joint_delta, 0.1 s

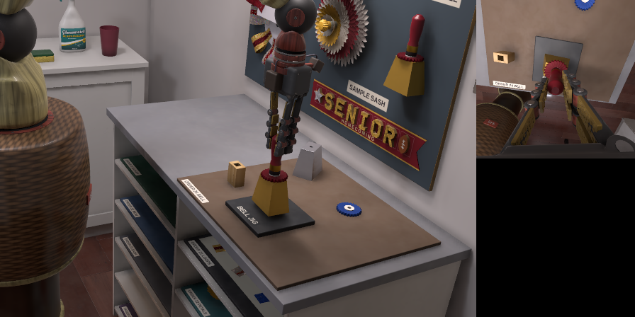R joints 9 17 27 87 0 49 135, 615 -91 190, -1 0 -100, 59 -81 -1, 26. Torso joints 255. Base. Camera 401 -1279 714, 10 90 -43, 99 -7 9

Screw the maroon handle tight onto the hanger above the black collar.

R499497501502496495507534 B500500500
